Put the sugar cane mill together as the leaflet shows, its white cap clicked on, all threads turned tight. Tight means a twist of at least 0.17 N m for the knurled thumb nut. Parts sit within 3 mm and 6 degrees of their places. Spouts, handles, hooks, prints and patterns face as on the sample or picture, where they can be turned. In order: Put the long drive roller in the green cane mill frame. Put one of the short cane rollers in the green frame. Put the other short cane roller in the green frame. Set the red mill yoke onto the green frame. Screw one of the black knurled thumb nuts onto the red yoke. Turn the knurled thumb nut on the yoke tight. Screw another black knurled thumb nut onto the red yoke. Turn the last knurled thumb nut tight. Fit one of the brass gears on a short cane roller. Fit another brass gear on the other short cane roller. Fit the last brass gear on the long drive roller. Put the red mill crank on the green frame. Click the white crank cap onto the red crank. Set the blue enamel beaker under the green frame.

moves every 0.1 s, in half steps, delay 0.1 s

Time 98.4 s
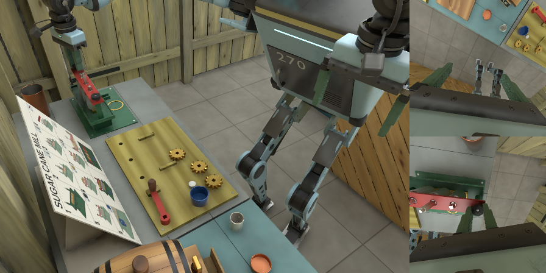C543 R398635477500600501421499561024e459573524 L564586355500600500428500569110e630552323

hold
hold
R500498500500474500500
R500498500500430500500
R498500500500398500500
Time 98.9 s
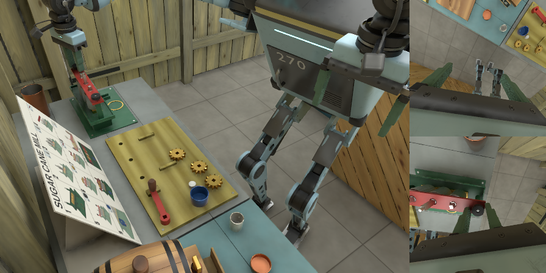C543 R398635477500600501416500554034e459573524 L564586355500600500428500569110e630552323

R498500500500388500500
R500500500500386502500e502498500
R500500500500386502500
R500500498500386500500
R500500500500386500500
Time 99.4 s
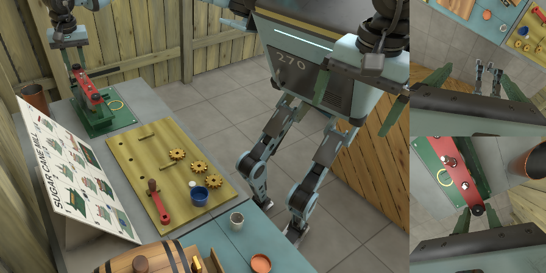C543 R398635477500600500410500457034e459573525 L564586355500600500428500569110e630552323

R500500500500386500500e500498498
R500500500500388500500
R500498498500386500500
R500500500500386500500
R500500500500386500500e500496498 Le500502500
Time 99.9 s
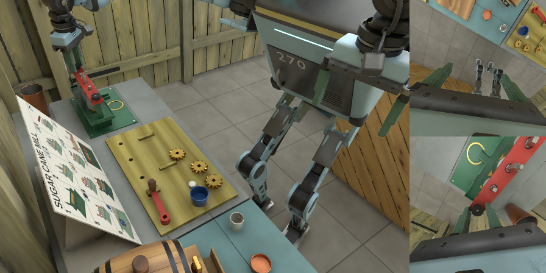C543 R398635477501600500494500400034e459574524 L564586355500600500428500569110e630552323

R500500500500388500500
R500498498500388500500
R502500500500388500500
R502500502500386500500
R500500502500386500500e500498498
